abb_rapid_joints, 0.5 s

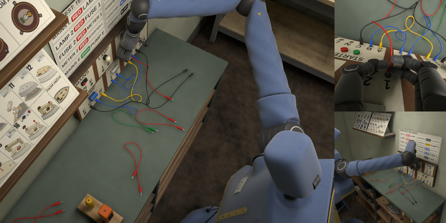R joints 120 58 -119 96 -76 6 34, 826 -516 243, 23 -2 -97, -4 100 -3, 2, tips 0 -14 159, 15 10 160, -15 10 161. Torso joints 683. Base. Camera 353 367 1489, 12 -47 -87, -92 -37 7
MoveAbsJ [120.1,58.2,-118.8,95.9,-75.7,5.8,33.8], vmax, fine, tool0;
g_MoveTo 1.6;
Set_thumb [0.0,-13.8,159.1];
Set_index [15.2,10.3,160.3];
Set_middle [-15.2,10.5,160.7];
Set_torso [682.7];
Set_base [0.0,0.0,0.0];

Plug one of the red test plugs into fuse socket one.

MoveAbsJ [120.9,60.1,-118.5,98.6,-73.2,2.9,40.5], vmax, fine, tool0;
g_MoveTo 0.0;
Set_thumb [0.0,-7.0,155.3];
Set_index [15.2,4.3,157.2];
Set_middle [-15.2,3.6,158.0];
Set_torso [683.6];
Set_base [0.1,0.0,0.0];
